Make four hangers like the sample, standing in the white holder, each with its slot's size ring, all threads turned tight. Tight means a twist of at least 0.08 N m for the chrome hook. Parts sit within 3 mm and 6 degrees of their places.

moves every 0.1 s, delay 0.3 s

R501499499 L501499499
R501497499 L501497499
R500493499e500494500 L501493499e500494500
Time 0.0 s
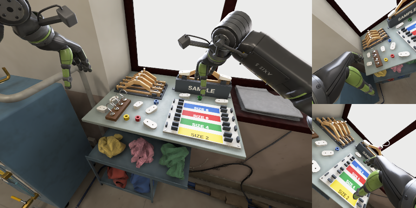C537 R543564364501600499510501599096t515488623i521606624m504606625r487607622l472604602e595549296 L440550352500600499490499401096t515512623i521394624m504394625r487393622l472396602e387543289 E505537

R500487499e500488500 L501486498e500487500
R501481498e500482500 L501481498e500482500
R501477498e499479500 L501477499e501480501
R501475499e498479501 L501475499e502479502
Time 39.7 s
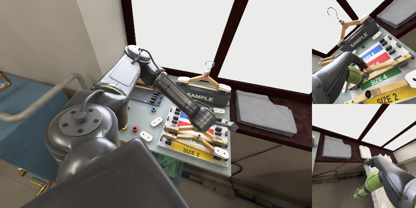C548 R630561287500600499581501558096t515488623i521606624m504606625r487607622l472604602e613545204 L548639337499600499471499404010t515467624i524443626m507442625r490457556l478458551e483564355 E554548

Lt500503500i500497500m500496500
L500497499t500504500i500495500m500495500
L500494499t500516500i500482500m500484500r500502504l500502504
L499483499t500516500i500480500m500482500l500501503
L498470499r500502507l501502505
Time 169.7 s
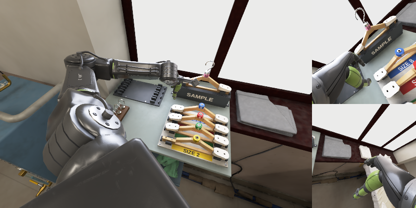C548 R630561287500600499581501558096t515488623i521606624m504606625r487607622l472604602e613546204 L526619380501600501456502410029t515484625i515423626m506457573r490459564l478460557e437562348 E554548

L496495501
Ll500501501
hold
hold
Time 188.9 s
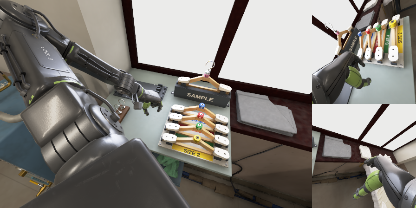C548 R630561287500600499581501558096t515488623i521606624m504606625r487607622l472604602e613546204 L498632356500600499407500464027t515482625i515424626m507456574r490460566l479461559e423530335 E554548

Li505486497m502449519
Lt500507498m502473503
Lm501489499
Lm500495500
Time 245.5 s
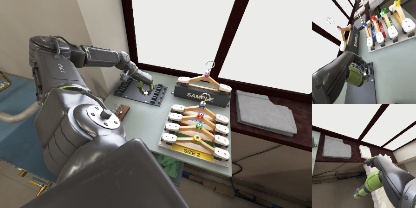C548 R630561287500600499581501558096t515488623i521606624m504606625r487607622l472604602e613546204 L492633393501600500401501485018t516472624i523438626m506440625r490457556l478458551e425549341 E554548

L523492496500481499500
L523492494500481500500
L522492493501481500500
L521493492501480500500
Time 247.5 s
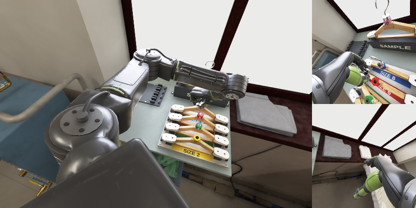C548 R630561287500600499581501558096t515488623i521606624m504606625r487607622l472604602e613545204 L553622355496600502562504421018t516472624i523438626m506440625r490457556l478458551e500562351 E554548

L499499499
L499499499499500500500
hold
hold
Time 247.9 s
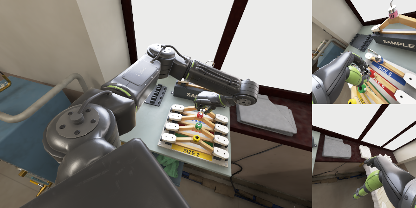C548 R630561287500600499581501558096t515488623i521606624m504606625r487607622l472604602e613545204 L555624352496600502569504428018t515472624i523438626m506440625r490457556l478458551e503560350 E554548

hold
L499500500500501498500
L499501501e498496501
L498502500e501494500
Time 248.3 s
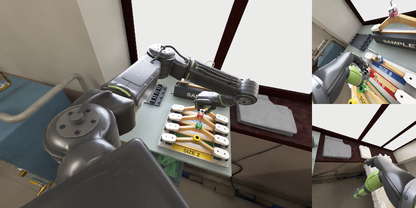C548 R630561287500600499581501558096t515488623i521606624m504606625r487607622l472604602e613545204 L555624352496600501569503428018t515472624i523438626m506440625r490457556l478458551e503560350 E554548

L499502499e504493499
L500503499e503495499
L500503499e502499499
L499504499e502499499
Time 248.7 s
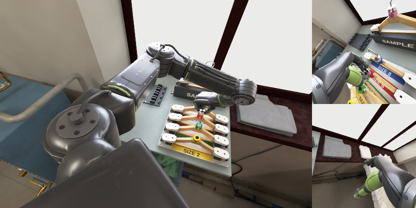C548 R630561287500600499581501558096t515488623i521606624m504606625r487607622l472604602e613546204 L555626352498600501568502427018t515472624i523438626m506440625r490457556l478458551e503558350 E554548

L499505499e502497499
L499504499e502500499
Le502501499
L500499499
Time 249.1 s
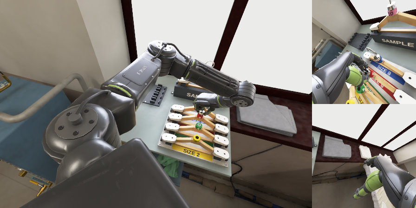C548 R630561287500600499581501558096t515488623i521606624m504606625r487607622l472604602e613545204 L555628352498600501568502427018t515472624i523438626m506440625r490457556l478458551e504557350 E554548

hold
hold
L500499499500518500500t502487497i499508498m500505498l500500501
L500499499500536500500t503478493i498512496m500510496r500500501l501500501e484489507
L499499499500547500500t504469488i497517493m499514493
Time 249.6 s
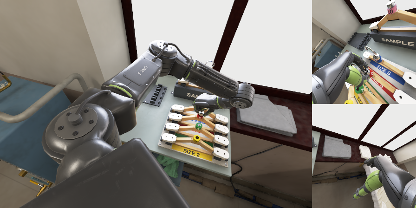C548 R630561287500600499581501558096t515488623i521606624m504606625r487607622l472604602e613546204 L555629352498600501568502427018t515471624i523438626m506439625r490457556l478458551e504557350 E554548

L499500500500552500500t503471488
L500500500500555500500t503472489m499513494r500499499e456490511
L499500499500557500500i498516494
L499500499500556500500l500500499e450493505
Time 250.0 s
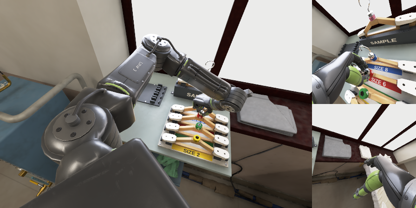C548 R630561287500600499581501558096t515488623i521606624m504606625r487607622l472604602e613545204 L555629352499600502519502402016t515470624i523439625m506440625r490457557l478458551e492552354 E554548

L500500499500554500500t503473490
L500500499500550500500t503475491i498515495m500512495
L500500499499545500500m500511495e476491498
L500500499499539500500t502477492i498514495m500510496
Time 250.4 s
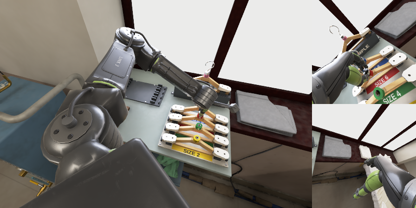C548 R630561287500600499581501558096t515488623i521606624m504606625r487607622l472604602e613546204 L556629352501600502439502421016t515470624i524439625m505440625r490457556l478458551e471549357 E554548

L500500499500528500500t502478492i497513495
L500500499500521500500t502479493m500509496e506486499
L500500498500518500500
L500500499500517500500
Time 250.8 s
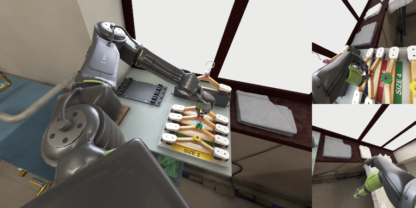C548 R630561287500600499581501558096t515488623i521606624m504606625r487607622l472604602e613546204 L556629352502600500404502473016t515470624i524439626m505440625r490457556l478458551e464545356 E554548

L500500500500517500500t502478492e506497500
L500500500500518500500t503477492m500510496e498515502
L500500498500522500500t503476492i498514495e494530503
L500500498500525500500t503474491e495531502
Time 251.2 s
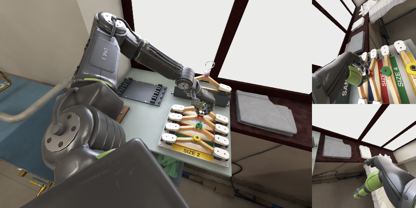C548 R630561287500600499581501558096t515488623i521606624m504606625r487607622l472604602e613546204 L556629352502600499400502500016t515471624i523439625m505440625r490457556l478458551e467540356 E554548

Re500502502 L499500498500526500500e502529501
Re500501501 L500499498500527500500t502475492e507527501
L500500498500535501500
L500500498501547501500t502477492
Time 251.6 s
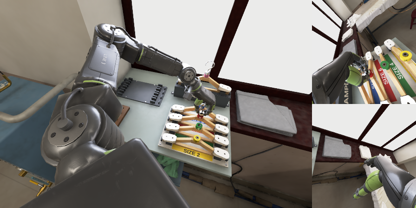C548 R630561287500600499581501558096t515488623i521606624m504606625r487607622l472604602e613546204 L556628353503600499406503533016t515471624i524439625m506440625r490457556l478458551e465552356 E554548

L500500498500553500500
L499500498500556500500t501479493i498513495m500509496
L499500498500557500500m500508496
L499500498500557501500t501480493e562502485
